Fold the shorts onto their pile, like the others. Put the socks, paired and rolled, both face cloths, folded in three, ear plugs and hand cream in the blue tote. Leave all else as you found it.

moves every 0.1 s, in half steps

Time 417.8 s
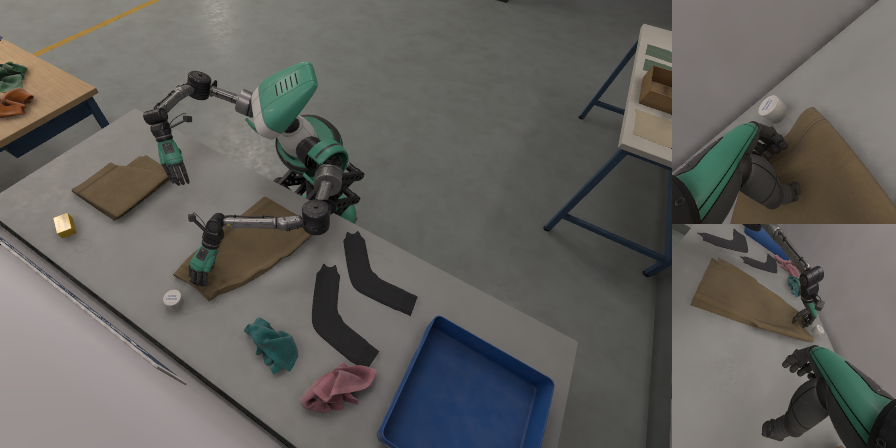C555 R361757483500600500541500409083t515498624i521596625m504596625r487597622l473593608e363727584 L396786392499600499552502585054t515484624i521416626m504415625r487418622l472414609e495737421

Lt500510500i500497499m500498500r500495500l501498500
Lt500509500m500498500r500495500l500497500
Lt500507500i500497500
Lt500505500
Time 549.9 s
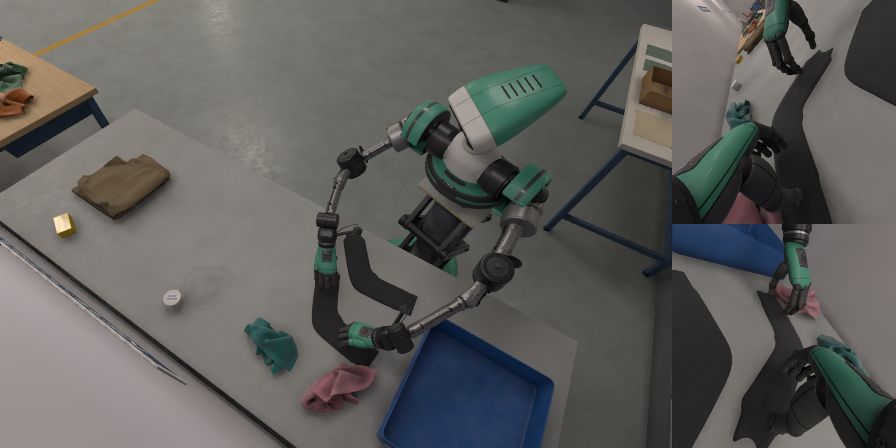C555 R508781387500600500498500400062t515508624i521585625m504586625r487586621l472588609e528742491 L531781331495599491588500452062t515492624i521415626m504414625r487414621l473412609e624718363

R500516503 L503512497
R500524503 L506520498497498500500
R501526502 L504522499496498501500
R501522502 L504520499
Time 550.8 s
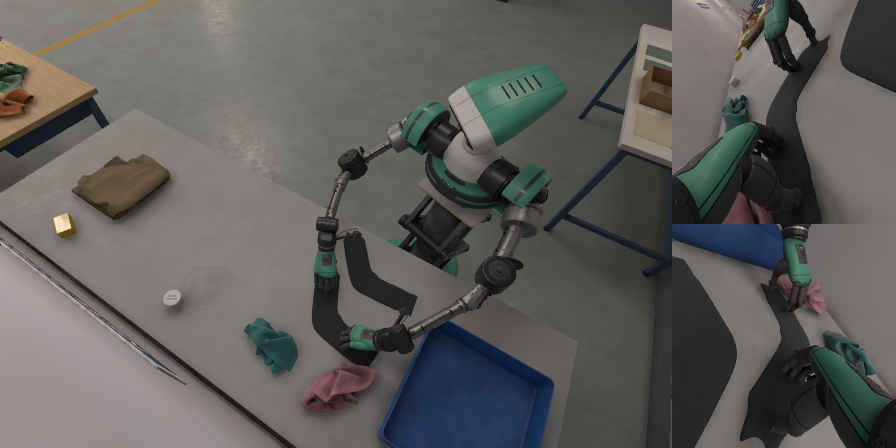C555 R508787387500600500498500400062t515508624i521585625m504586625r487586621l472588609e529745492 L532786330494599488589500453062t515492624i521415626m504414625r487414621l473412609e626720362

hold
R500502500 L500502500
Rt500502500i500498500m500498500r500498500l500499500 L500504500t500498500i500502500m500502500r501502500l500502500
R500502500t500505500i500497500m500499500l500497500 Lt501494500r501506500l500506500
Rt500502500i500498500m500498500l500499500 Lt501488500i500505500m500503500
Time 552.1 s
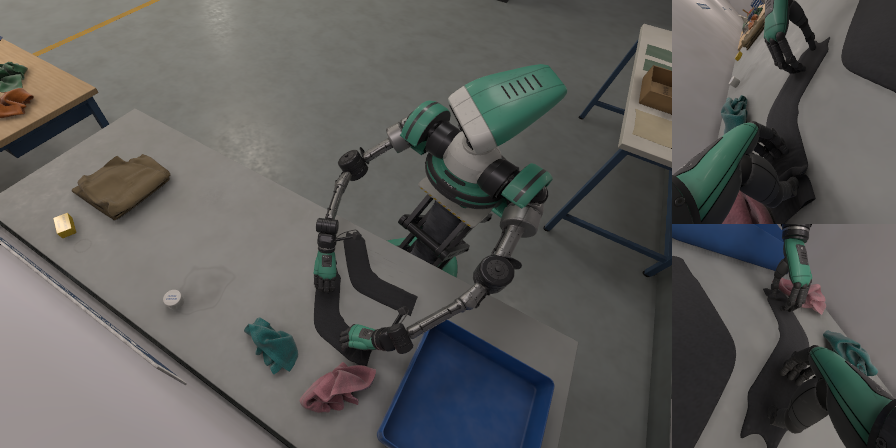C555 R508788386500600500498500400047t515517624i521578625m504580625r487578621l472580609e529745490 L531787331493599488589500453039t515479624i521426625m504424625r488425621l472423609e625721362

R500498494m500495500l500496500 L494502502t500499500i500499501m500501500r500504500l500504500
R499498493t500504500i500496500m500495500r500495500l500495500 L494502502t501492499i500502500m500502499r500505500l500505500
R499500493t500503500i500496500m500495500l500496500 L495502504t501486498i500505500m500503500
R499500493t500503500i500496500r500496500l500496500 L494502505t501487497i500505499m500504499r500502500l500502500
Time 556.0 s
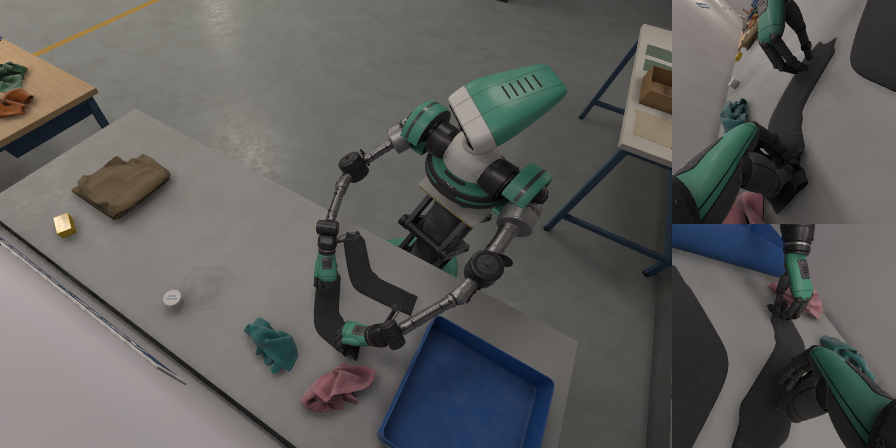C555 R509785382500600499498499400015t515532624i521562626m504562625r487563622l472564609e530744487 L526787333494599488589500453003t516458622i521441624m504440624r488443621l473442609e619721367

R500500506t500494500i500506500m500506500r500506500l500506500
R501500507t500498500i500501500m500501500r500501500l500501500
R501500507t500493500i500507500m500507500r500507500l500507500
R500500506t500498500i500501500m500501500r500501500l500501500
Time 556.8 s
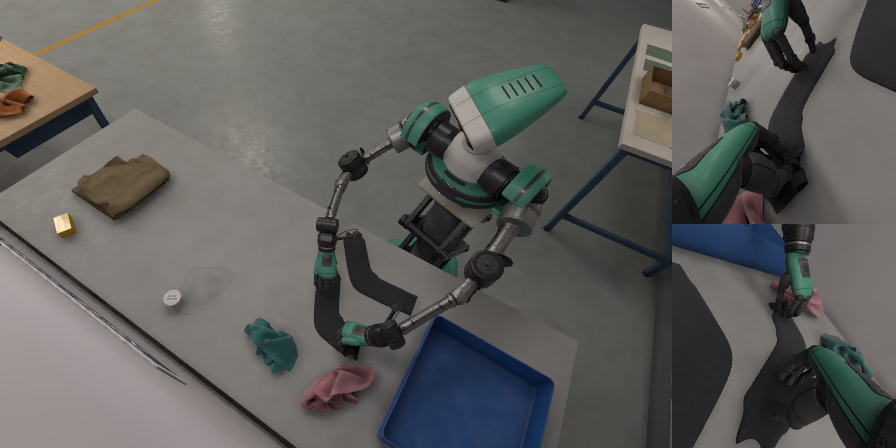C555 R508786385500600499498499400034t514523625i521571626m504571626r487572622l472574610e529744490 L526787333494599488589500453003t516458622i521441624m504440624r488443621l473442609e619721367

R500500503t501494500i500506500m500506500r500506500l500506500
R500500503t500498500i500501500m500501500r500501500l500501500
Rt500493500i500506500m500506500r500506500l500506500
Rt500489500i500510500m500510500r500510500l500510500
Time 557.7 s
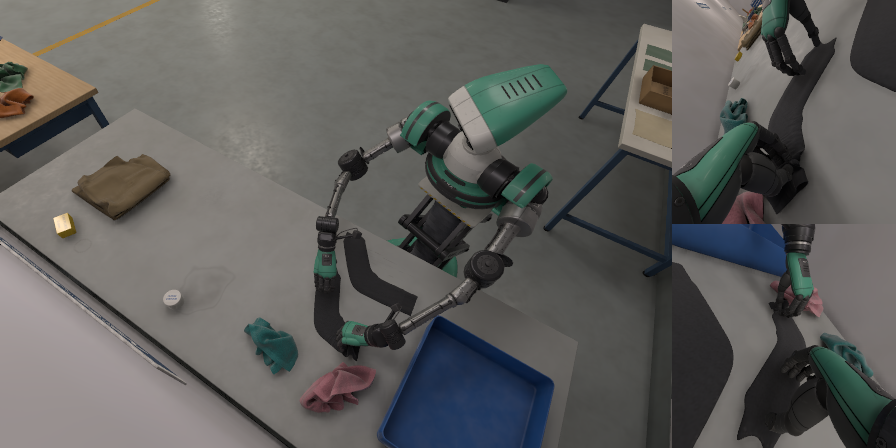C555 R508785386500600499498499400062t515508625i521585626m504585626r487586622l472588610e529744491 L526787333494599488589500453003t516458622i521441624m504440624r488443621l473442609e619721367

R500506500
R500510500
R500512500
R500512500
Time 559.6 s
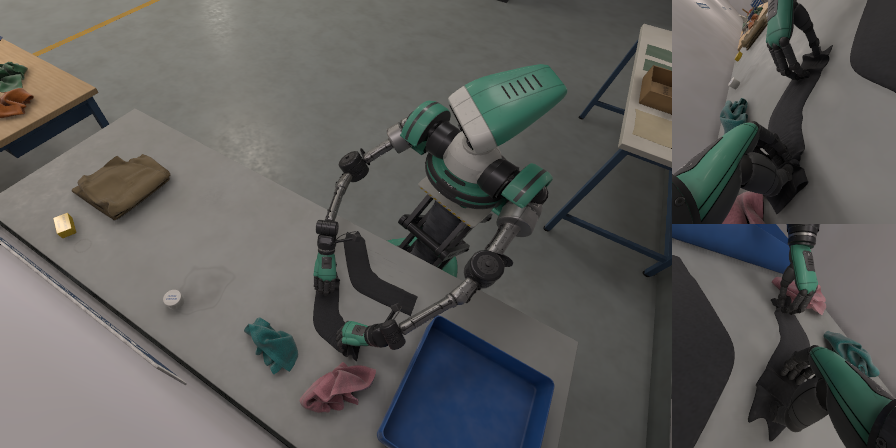C555 R508789385500600499498499400040t516524623i521578625m504580625r487579622l473580609e530745489 L526787333494599488589500453003t516458622i521441624m504440624r488443621l473442609e619721367

R499500493t500507499i500493500m500493500r500493500l500494500
R500500494t500506499i500494500m500494500r500494500l500494500
R500500494t500505500i500495500m500495500r500494500l500494500
R499500493t500504500i500495500m500496500r500495500l500495500
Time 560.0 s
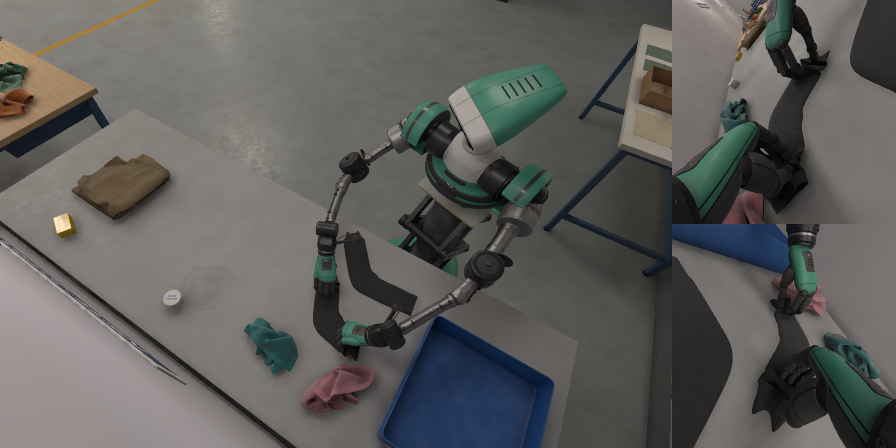C555 R508789384500600499498499400024t516532622i521570625m504572624r487571622l472572609e530745488 L526787333494599488589500453003t516458622i521441624m504440624r488443621l473442609e619721367

R499500493m500496500r500495500l500495500
R499500493t500502500i500496499m500496500r500495500l500495500
R500500494
R500500494i500498500m500497500r500497500l500497500
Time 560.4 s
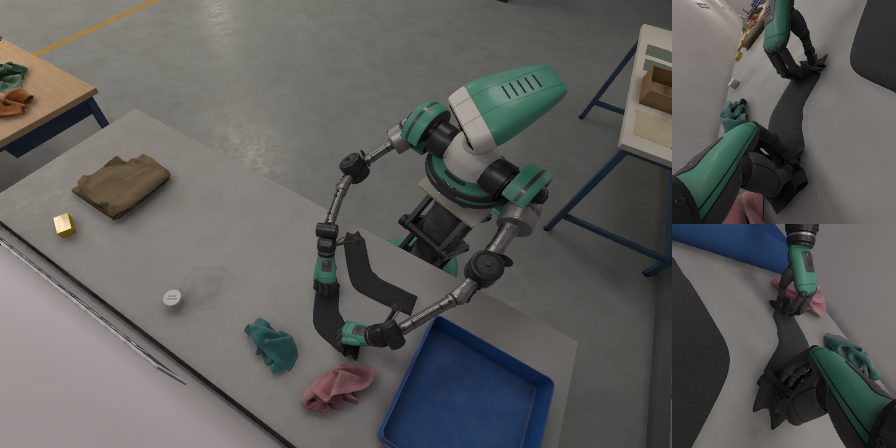C555 R508789382500600499498499400016t516534622i521565624m504567624r487565622l472566609e531745486 L526787333494599488589500453003t516458622i521441624m504440624r488443621l473442609e619721367

R500500494t500504499i500497500m500497500r500497500l500498500
R499500493t500506499i500496500m500497500l500498500
R499500493t500507498i500496499m500497499r500498500l500498500
R500500494i500496499m500497499r500498500l500497500
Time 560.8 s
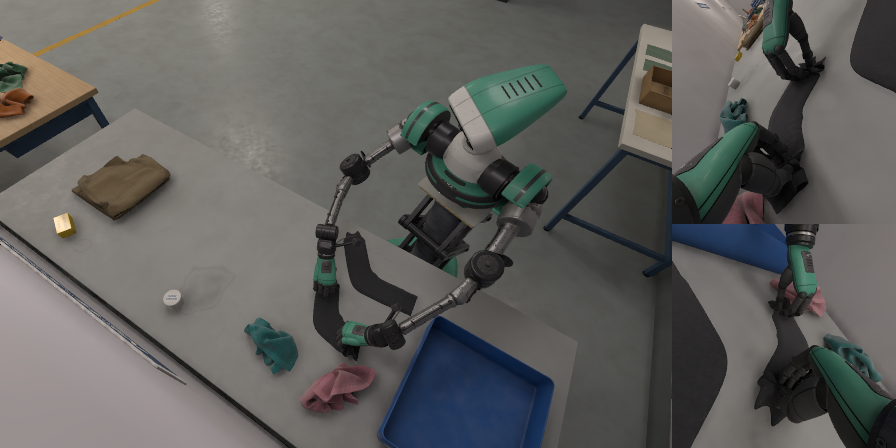C555 R508789381500600499498499400007t516539621i521561624m504563624r487562622l472564609e531744485 L526787333494599488589500453003t516458622i521441624m504440624r488443621l473442609e619721367

R499500496t500504499r500498500
R499500496
Ri500498500m500498501r500498500l500499500
R500500497t500503500i500497500l500499500
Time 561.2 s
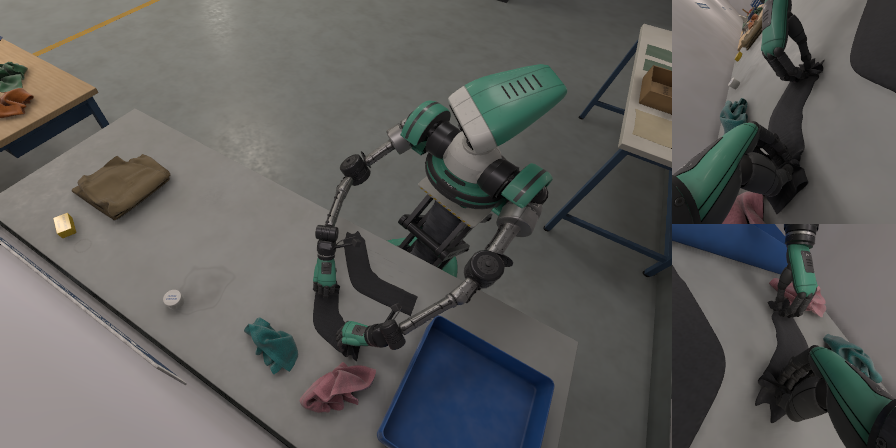C555 R508789380500600499498499400003t516541621i521559624m504561624r487559622l473561609e531744484 L526787333494599488589500453003t516458622i521441624m504440624r488443621l473442609e619721367

R500500497t500503499r500498500l500498500
R500500497t500505499i500496499m500498499r500498500l500498500
Ri500496499m500497499r500498500l500497500
hold
Rt500505498i500496499r500499500
R500500497t500506498i500495499r500499500
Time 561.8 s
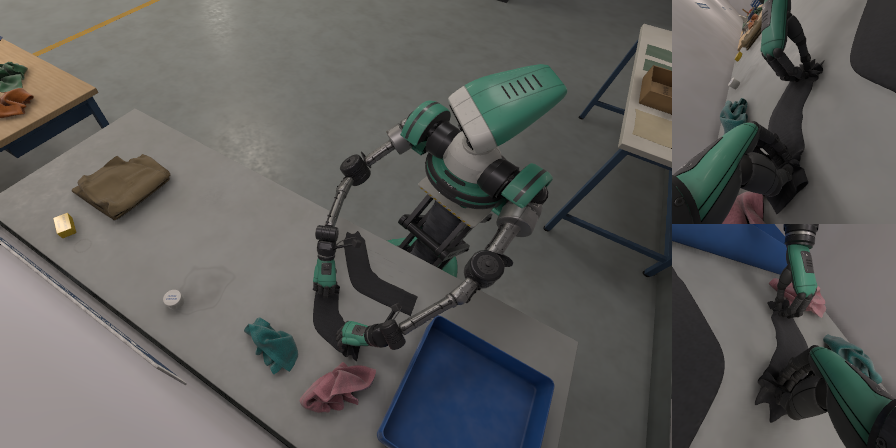C555 R508789379500600499498499400002t516542622i521558624m504559624r487556622l473558609e531744484 L526787333494599488589500453003t516458622i521441624m504440624r488443621l473442609e619721367

Rm501497500r500499500
R500500500l500499500
Ri499495498r500499500
Rt500507498m500497499r500498500l500499500
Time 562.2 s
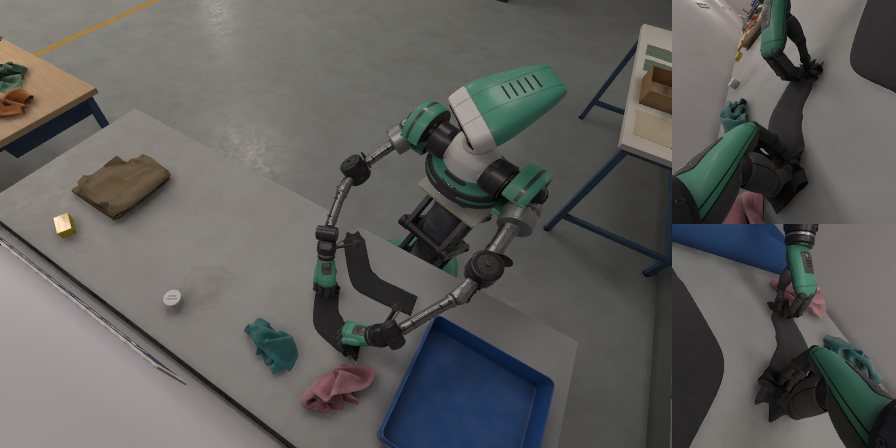C555 R508789379500600499498499400001t516542622i521558624m504558625r487555622l473557609e531744483 L526787333494599488589500453003t516458622i521441624m504440624r488443621l473442609e619721367

Rl500499500
hold
R500494500i500494499 L500494500
R501482502t500507497i500494498e491490505 L501482502e512484487
R503468503i500493498m500496499l500499500 L503468503i500505499e521474482
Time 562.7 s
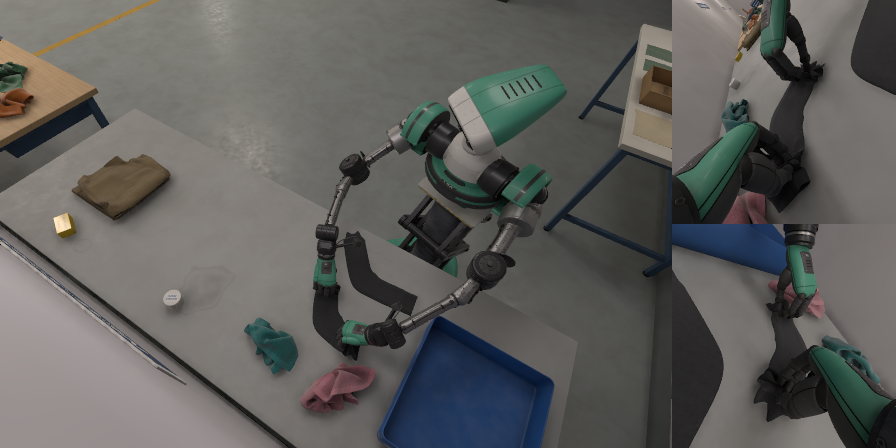C555 R508787379500600499498499400001t516542622i521558625m504558625r487554622l473556609e530743484 L527785333494599488589500453003t516458622i521441624m504440624r488443621l473442609e621720365

R505458506t500508497r500499500 L507458505
R508452509 L508452509t500494498
R511450509 L509450511m500502500r500501500
R509452511 L509450511t500493498
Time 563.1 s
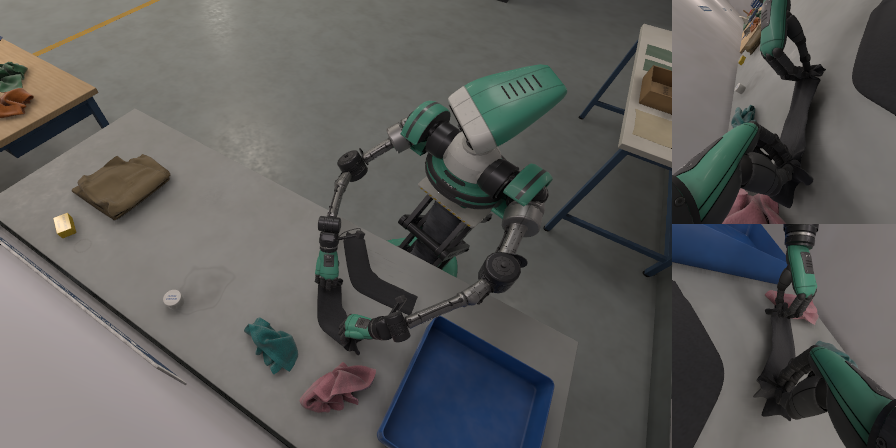C555 R510777381500600498498498400001t516542622i521558625m504557625r487553622l473555609e528741486 L528775335494599487589500454002t516458622i521441625m504440624r488443621l473442609e626714361

R509456514 L509454511
R509462514 L510460512i500506498l500501500
R509468514 L512468514t501492497m500503499r500501500
R510476518500498500500 L515478518
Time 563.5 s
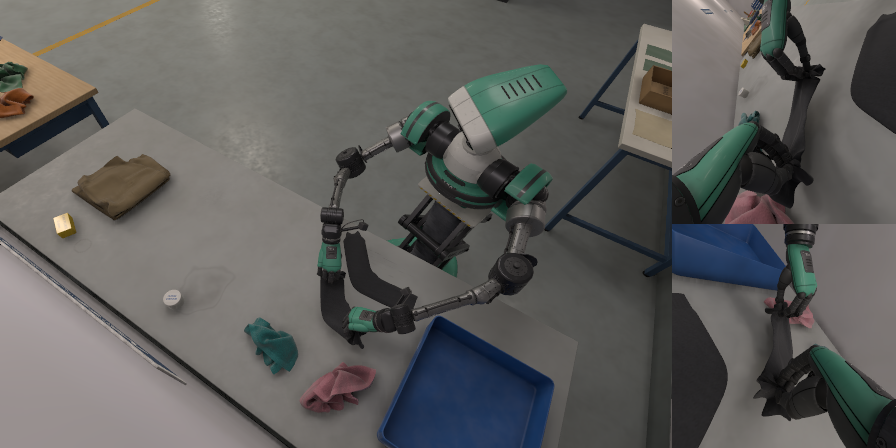C555 R512769384500600498498498400001t516542622i521558625m504557625r487553622l473555609e526739488 L530767338494599488589500454002t516458622i521441625m504441624r488444621l473442609e631710357

R512484521 L517482523500498500500
R513490528500496500500 L520486530503496500500i499506498e535478486
R517490536500494500500 L525488536504494499500
R519490541500492500500 L530490545504494499500
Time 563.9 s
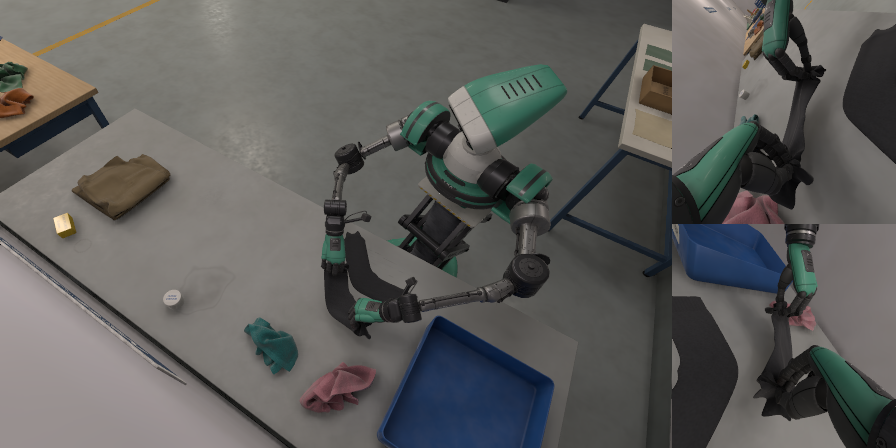C555 R515767390500600498501498400001t516542622i521558625m504557625r487553622l473555609e525739494 L535764345494599489590500457002t516458622i521441625m504441624r488445621l473442609e639705354

R522492544502492499500 L535490551504492499500
R522492547502490499500 L535490554504490499500
R523492549502490499500 L536492556504490499500
R523494549500490500500 L538494557506490498500e535476494
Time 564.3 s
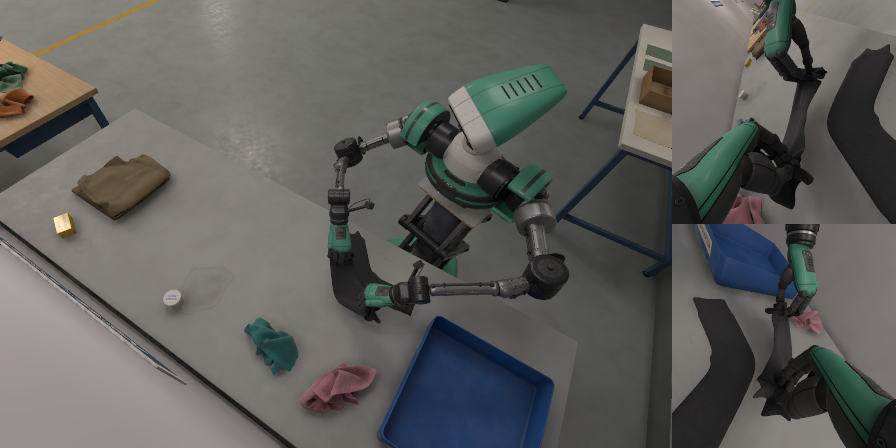C555 R520765400500600498508498400001t516542622i521558625m504557625r487553622l473555609e525740503 L543763357496600491593501463002t516458622i521441625m504441624r488445621l473442609e649702352

R522494547500488500500 L536494556506490498500
R520496546502490499500 L533492551503490497500
R516496541502492499500 L531496547503492497500
R514498535502492499500 L525496539504494499500
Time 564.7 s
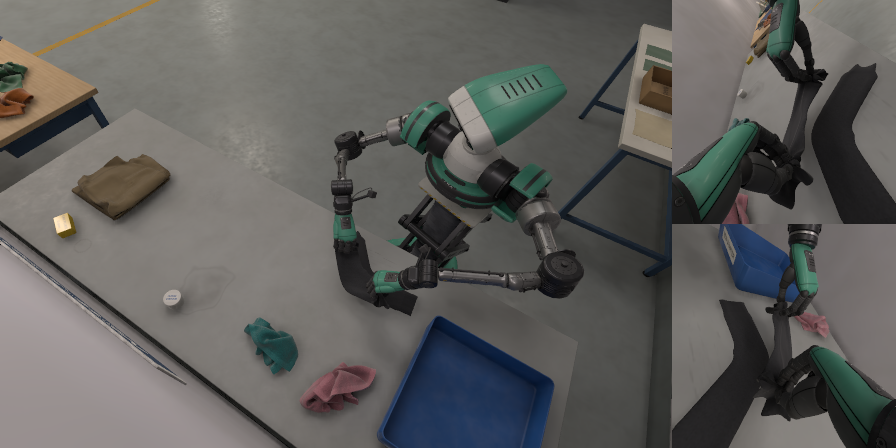C555 R524764410500600498515498401001t517542622i521558625m504557625r487553622l473555609e525740513 L550761367497600494595500470002t516458622i521441625m504441624r488445621l473442609e656698351

R512498527500492500500 L520498530504494499500
R509500516 L513498518503496497500
L506498508
hold
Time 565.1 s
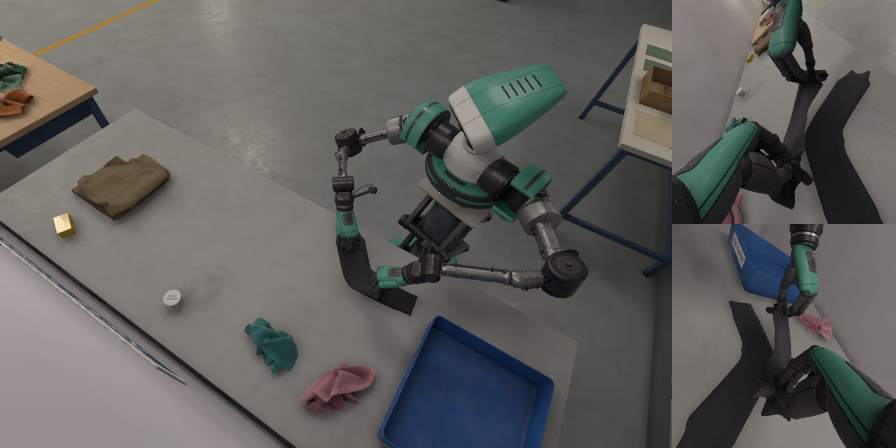C555 R525764413500600498518498402001t517542622i521558625m504557625r487553622l473555609e525739517 L553761371499600495596500472002t515458622i521441625m504441624r488445621l473442609e658697351

hold
hold
hold
R504506505 L504508505
R509516508 L509516508
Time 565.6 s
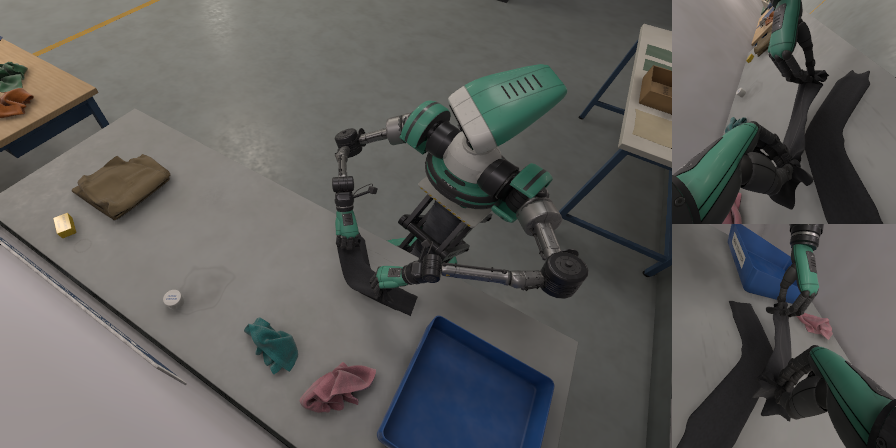C555 R525764413500600498518498402001t517542622i521558625m504557625r487553622l473555609e525740517 L553762371499600495596500472002t515458622i521441625m504441624r488445621l473442609e658697351

R513524510 L515524511e507502499
R516526510e504502517 L517528511e510500499
R517530511 L517530511
R517532511 L519532513
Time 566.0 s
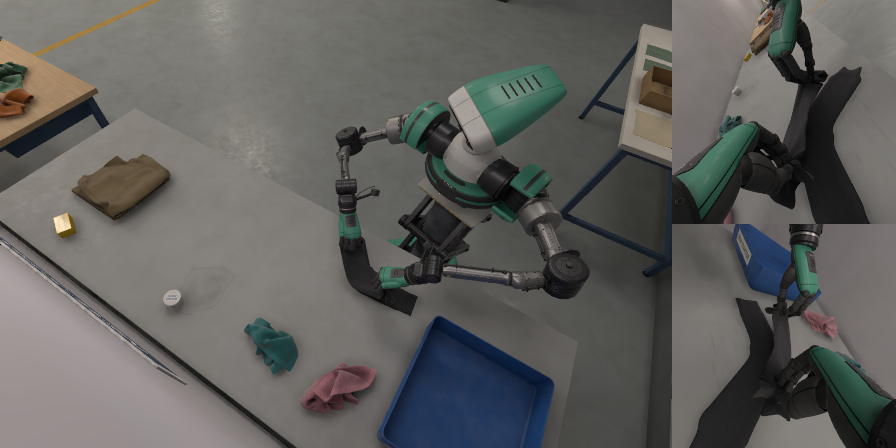C555 R529770415500600498518498402001t517542622i521558625m504557625r487553622l473555609e526740521 L556768373499600495596500472002t515458622i521441625m504441624r488445621l473442609e660698351

R517534511 L517534511
R516530510 L516532510
R512530508 L514532507
R511530507 L512530508
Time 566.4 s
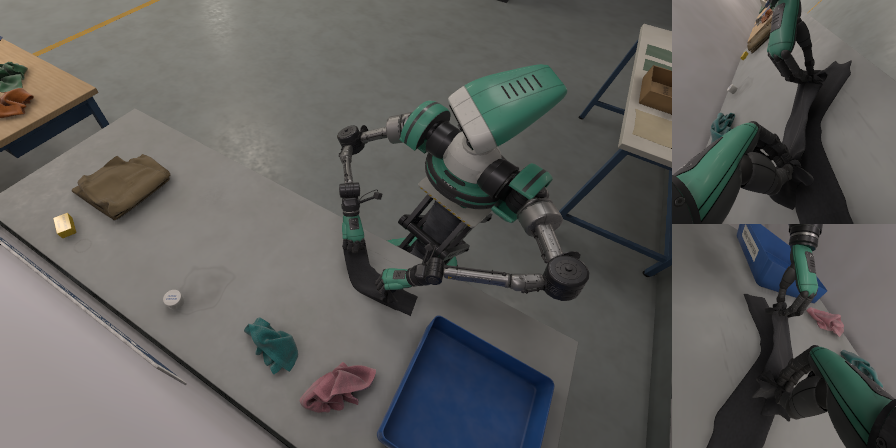C555 R532777417500600498518498402001t517542622i521558625m504557625r487553622l473555609e528742524 L560775375499600495596500472002t515458622i521441625m504441624r488445621l473442609e662701351

R511532507 L512530508
R509532508 L512532508
R509530508 L509532508
R510526505 L508528506e497506500
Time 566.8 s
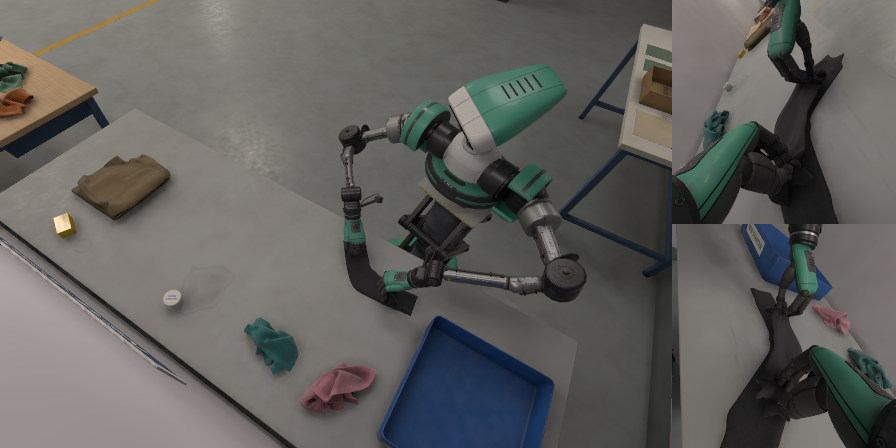C555 R534784419500600498518498402001t517542622i521558625m504557625r487553622l473555609e530744526 L562782377499600495596500472002t515458622i521441625m504441624r488445621l473442609e662703350

R508522504 L507522505e497502500
R505516503 L504514502
L501508502
hold
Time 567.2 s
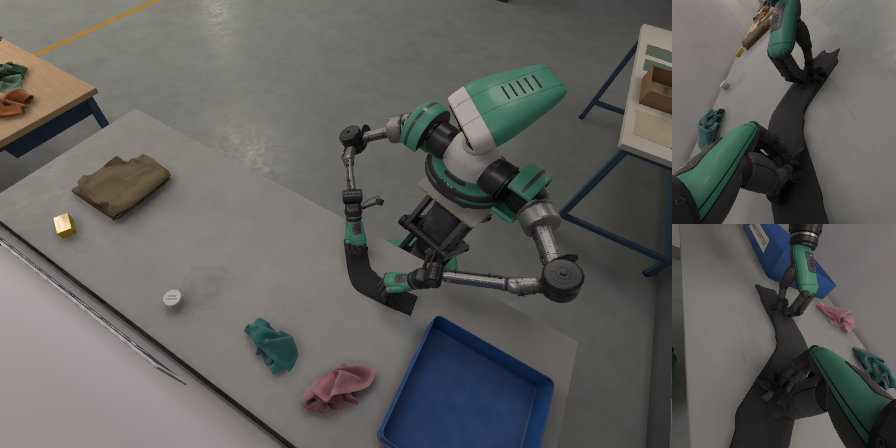C555 R535787420500600498518498402001t517542622i521558625m504557625r487553622l473555609e531745527 L563785377499600495596500472002t515458622i521441625m504441624r488445621l473442609e661704350

hold
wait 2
R500500500499500498500 L502502499505500503500
R500502500497500500500 L502504499508500506500
Rt500506498i500495498 L503504497
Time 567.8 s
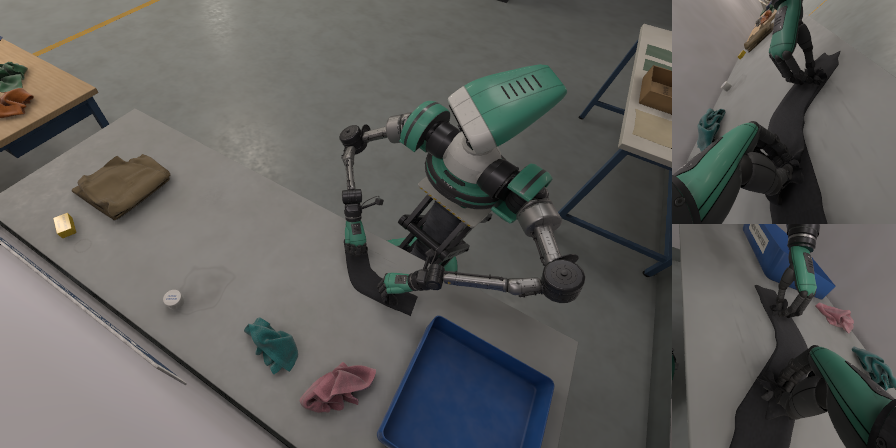C555 R535788420501600497518497402001t517542622i521558625m504557625r487553622l473555609e531745528 L563786378497600498596503472002t515458622i521441625m504441624r488445621l473442609e663705350

R500500503t500505499m500498499
Rt499502499i500497499m500499499r500502500l500501500 Lt501496499i500505499m501501500r499499500l500499500
R500500503t499496501i500501500m500502500r500506500l500505500 L503500500502500499500t500505501i501500500m500498500r499495500l500495500
R498500504t498490501i500505500m500505500r500508499l499509500 L504500499t500510502i500497500m500497501r500493500l500493500
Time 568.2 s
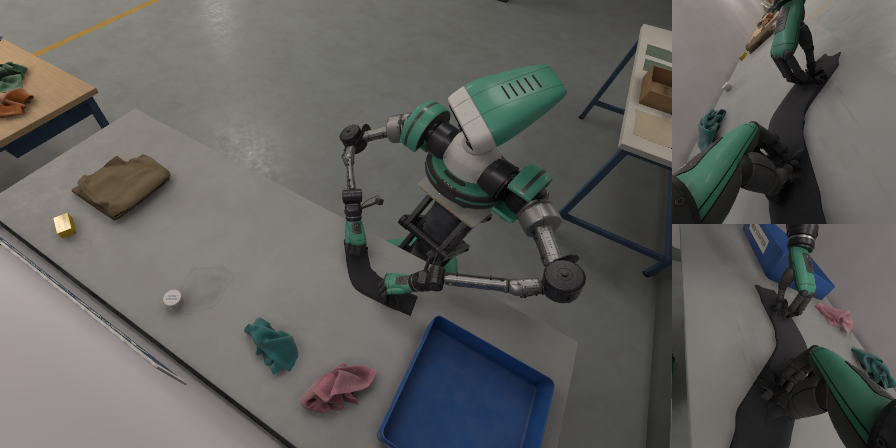C555 R535788420500600497518497402002t516540623i521558625m504557625r487555622l473557609e531745528 L563786377496600499596503472003t516459623i521441625m504440625r487443621l473441609e663705350

R498500504t499492502i500503501r500507500l500507500 L506500498t499510502
R500500506t499490501i500506500m500507500r500508500l500508500 L506500498t499513502i500494501m500495501r500494500l500494500
R500498506t500495500i500503500m500503500r500504500l500503500 L506500498t500509501i500497500m500498500r500497500l500498500
R500498506t500491500i500506500m500506500r500506500l500506500 L507500499t500511500i500494500m500494500r500494500l500495500
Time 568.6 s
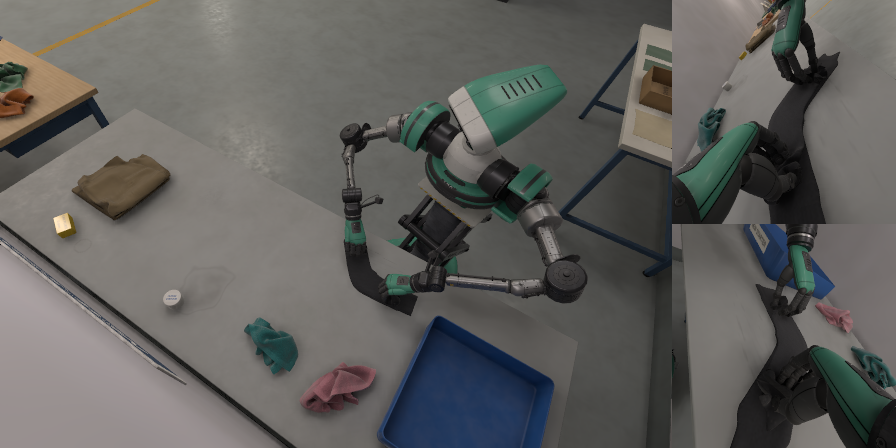C555 R535787421500600497518497402019t515530624i521564625m504564625r487564621l472566609e531744529 L564786377496600499596503472021t515472625i521436625m504436626r487435621l473433609e664705350

R500500506t500495500i500502500m500502500r500502500l500502500 L507500499t500506500i500499500m500499500r500499500l500499500
R499500508t500494500i500506500m500506500r500506500l500506500 L507500499t500509499i500494500m500494500r500494500l500494500
R499500508t500498500i500503500m500503500r500503500l500503500 L507498499t500506500i500497500m500497500r500497500l500496500
R499500508t500495500i500507500m500506500r500507500l500507500 L507498499t500508499i500493500m500493500r500493500l500493500
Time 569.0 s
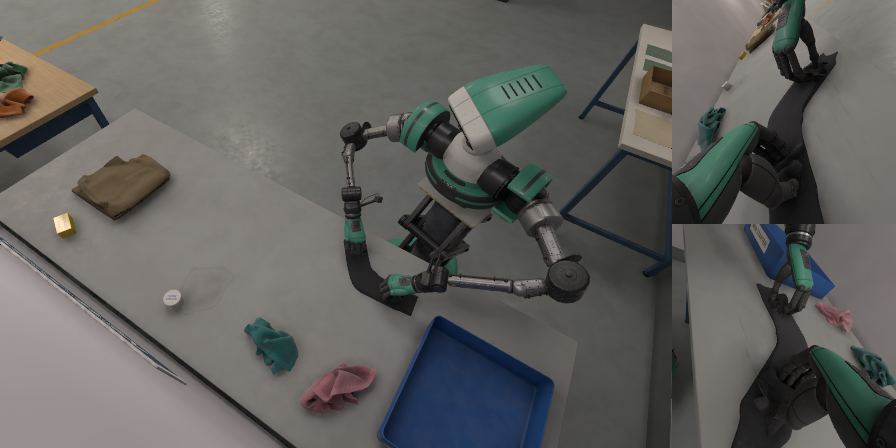C555 R535787423500600497518497402030t515524624i521569625m504570625r487570621l472572609e531743531 L566786377496600499596503472035t515481624i521431625m504431625r488430621l473428610e666705350

R499500508t500497500i500503500m500503500r500503500l500503500 L506500498t500502500i500496500m500496500r500496500l500496500
R498500507t500493500i500506500m500506500r500506500l500506500 L507500496t500501500i500494500m500494500r500494500l500494500
R498498507t500495500i500502500m500502500r500502500l500502500 L509500498
R498498507t500491500i500506500m500506500r500506500l500506500 L507500499t500502500i500495500m500495500r500495500l500495500
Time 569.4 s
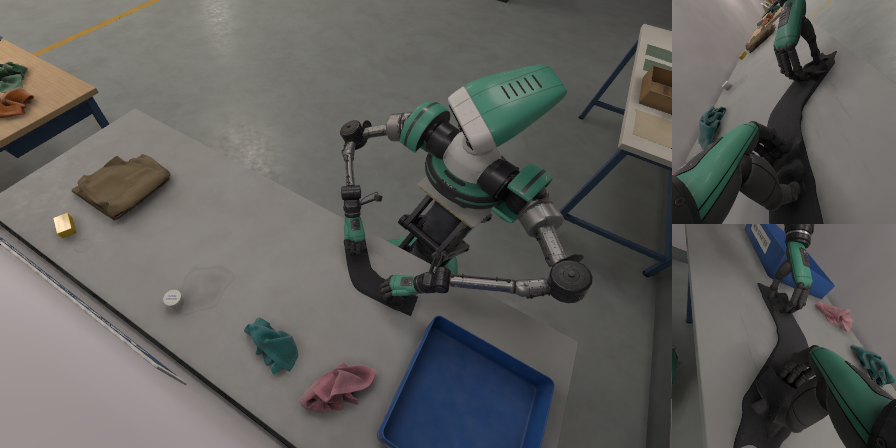C555 R535787424500600497518497402041t515519624i521575625m504575625r487575621l472577609e531742532 L568786376496600499596503472044t515483624i521424625m504424625r487424621l473422610e668705351

R498500507t500495500i500502500m500502500r500503500l500503500 L507500499t500501500i500497500m500497500r500497500l500498500
R500500506t500494500i500506500m500506500r500506500l500505500 L506498498t500505500i500495500m500495500r500495500l500495500
R500500506t500499500i500503500m500503500r500503500 L506498498t500502500i500498500m500498500r500498500l500498500
R500500506t500495500i500507500m500506500r500506500l501504500 L506500498t500506500i500494500m500494500r500494500l500494500
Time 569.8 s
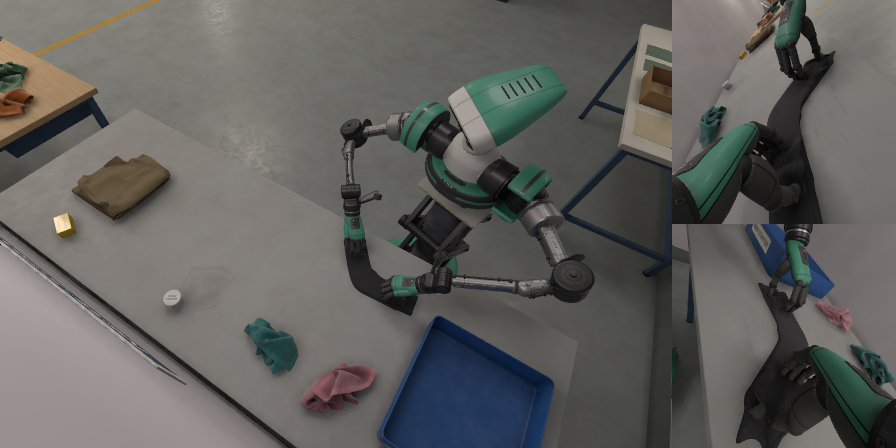C555 R534787425500600497518497402053t515513624i521580625m504580625r487581621l472583609e531742534 L569786376496600499596503472052t515487624i521420625m504419626r487419621l473417610e669705351

R500500506t500498500i500502500m500502500r500502500l500502500 L504500499t500502500i500498500m500498500r500498500l500499500
R501498504t500493500i500506500m500506500r500506500l500504500 L503500500t500507500i500494500m500494500r500494500l501497500
R500498503t500493500l500503500 L503500500l500497499
Rt500495500 Ll500496499
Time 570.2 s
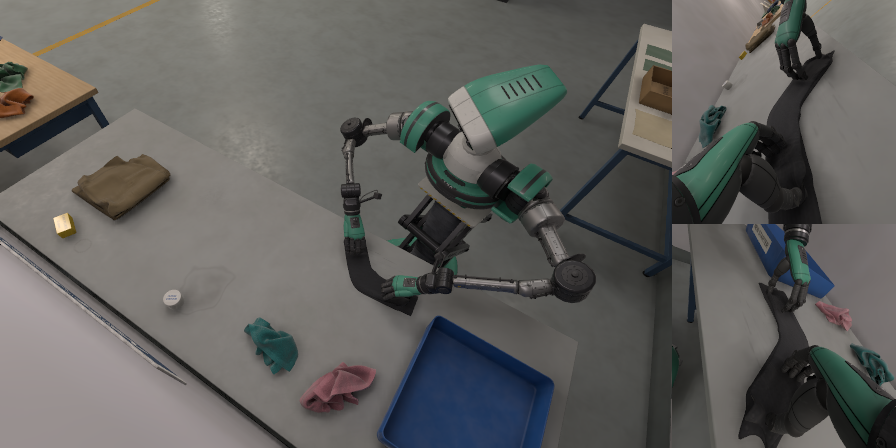C555 R534787426500600497518497402064t515507624i521586625m504586625r487587622l473588609e531741535 L570786376496600499596503472063t515492624i521414625m504414626r487413621l473412609e670705351

Rt500499500l500501500
Rl500502500
hold
hold
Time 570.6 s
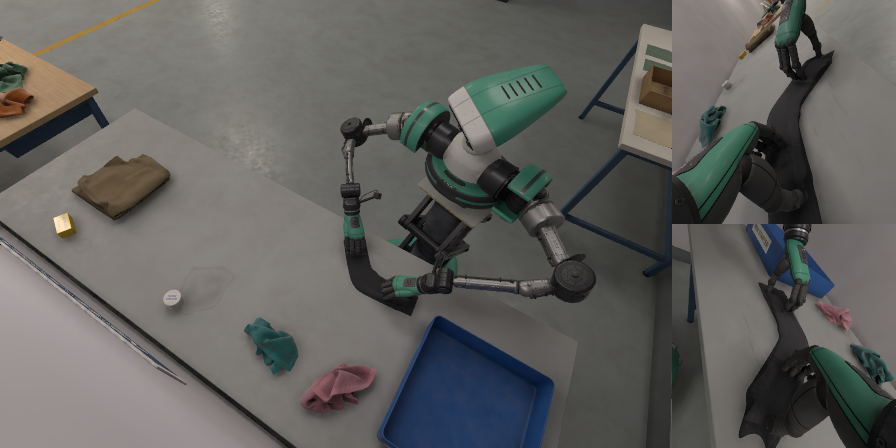C555 R534787426500600497518497402066t515506624i521587625m504587625r487588621l473589609e531741535 L570786376496600499596503472066t515493624i521413625m504413625r487412621l473413610e670705351

Lt501501501
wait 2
R501500502
Rt500501500 L502498499
R500496500 L503492500t500499500i500502500m500501500r500505500l499502500
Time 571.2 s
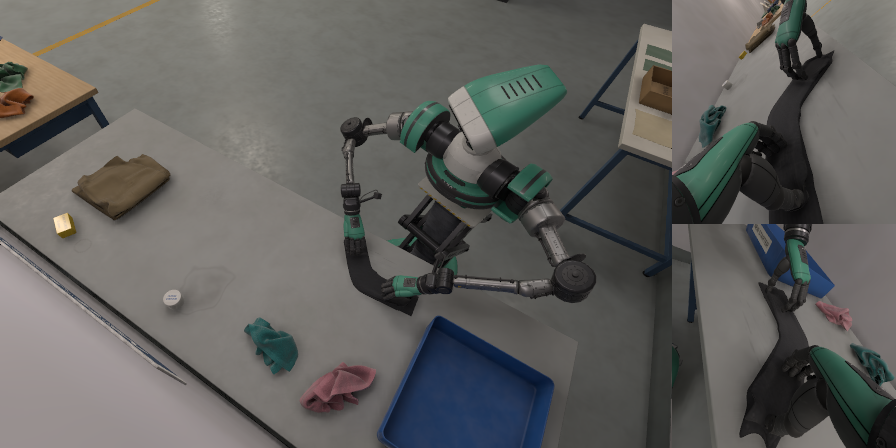C555 R534787427500600497518497402066t515506624i521587625m504587625r487588621l473589609e531741535 L570786375497600500596503472066t515494625i521413625m504413625r487412621l473413610e670705351

R500492500502500499500i500499500m500499500r500499500 L503488500t500494500i500505500m500502500r500506500l499504500
R500490503503500500500 L502484499t500491499i500506500m500503499l499503499
R500494503t500503500i500497500m500497500r500497500l500499500 L502480499i500505500m500504499r500504500l499501498
R498496504t501505500m500499500r500494500l500494500 L504478499t500504500i500497500m500499500r500496500l500496499
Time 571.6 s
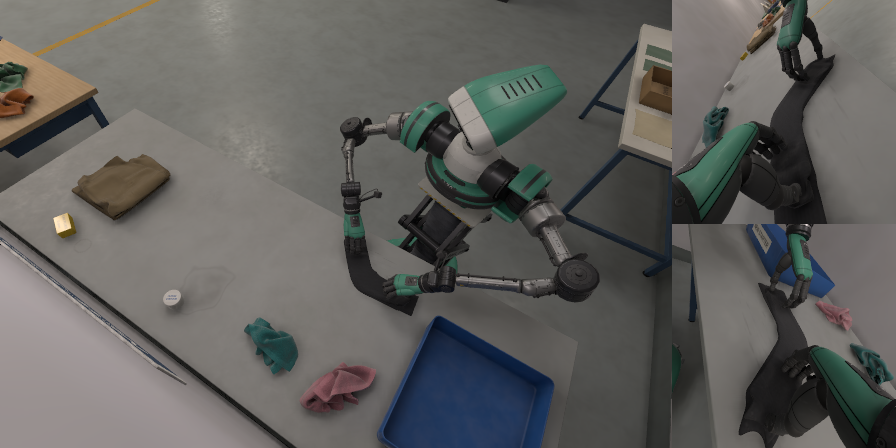C555 R534786427500600498518498402062t515508624i521585625m504585625r487586621l473587610e531740535 L570782375496600499596503472053t516486624i521419625m504416625r487419621l473418610e672705351

R500498506t501510500i499495500m500498500r500494500 L507480496t499505500i500497500m500500501r500497500l500494499
R501500507t500504500i500496500m500496500r500497500l499500499 L510480494r500497500
R499500508t500504500i500497500m500498500r500497500l499498499 L514480491t500499500i500501500m501500500r500501500l500501499
Ri500498500m500498500l500498500 L515480493t500494500i500503500m500501500
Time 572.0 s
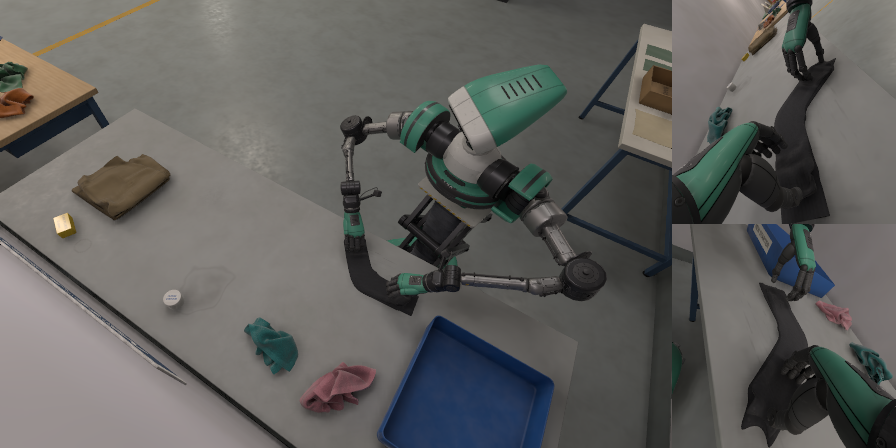C555 R534786428500600498518498402052t515514624i521581625m504583625r487580621l473582609e531739536 L573778374496600499596503472059t515490625i521416625m504416625r487416621l473414609e676704352

R498500504t500501500i500499500l500497500 L513482494t500497500m500503500r500502500l500502500
R500504503t500506500i500496500m500498500 L512484493t500497500m500502500
R501506502t499500500i500498500m500497500 L512484493t500492499i500504499m500504499r500503500l500502500e514492504
R500508500t500502500i500498500m500499500 L510486494t500499500i500501500m500501500r500502500
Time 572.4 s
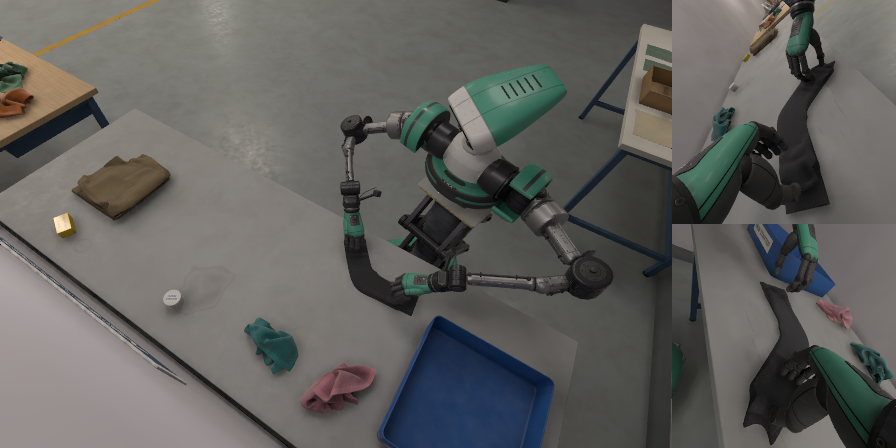C555 R534787429500600498518498402047t515517624i521578625m504580625r487579621l473581609e531739537 L575774372496600499596503472048t515483624i521421625m504419625r487418621l473416609e680703352

R500508500t500498500m500498500 L507490496t500502500m500501500
R500506500m500498500 L504496499500500500500
L502498499
Rt500499500
Rt500499500
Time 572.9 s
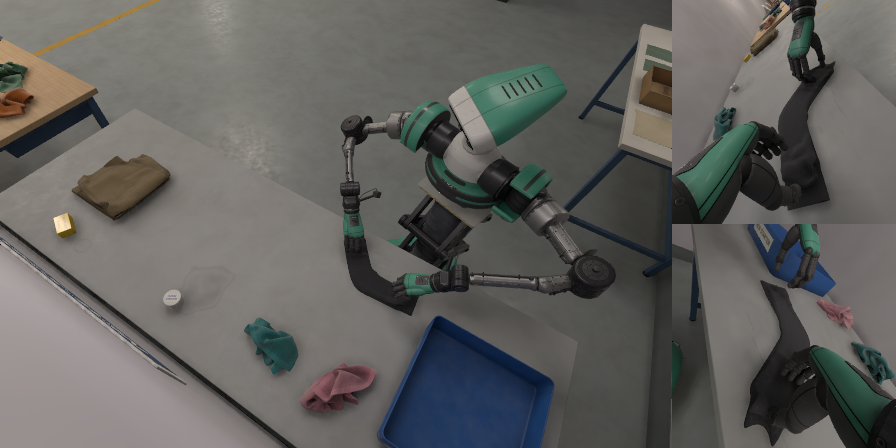C555 R534788429500600498518498402047t515516624i521578625m504578625r487579621l473581609e532740536 L576774372496600499596504472052t515487624i521419625m504419625r487419621l473417609e681702353

L502496499
R500502500t500499500 L509484495
Rt500501500i500498500m500497500r500497500l500498500 L518472490
Rt500505500i500497500m500499500r500493500l500494500 L522468486
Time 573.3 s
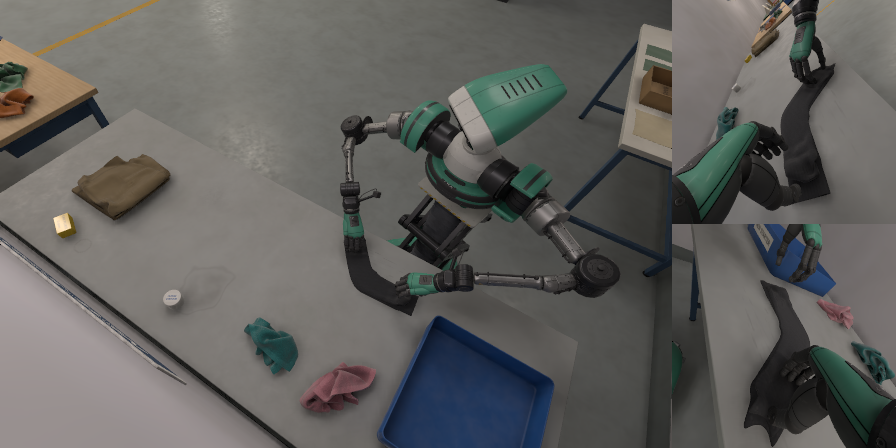C555 R534788429500600498518498402046t515516624i521577625m504577625r487578622l473579609e532740536 L579770370496600499596504472052t515487624i521419625m504419625r487419621l473417609e684702354

Rt501511499i500495500m500498500 L525470487
R502502499t501515498i500493499m500496499r500495500l500496500 L525472487500502500500
R500502497t501513498i500493499m500495499r500497500l500497500 L526472484499504498500
R500500497t500509498i500493499m500495499r500496500l500496500 L529470481500504497500
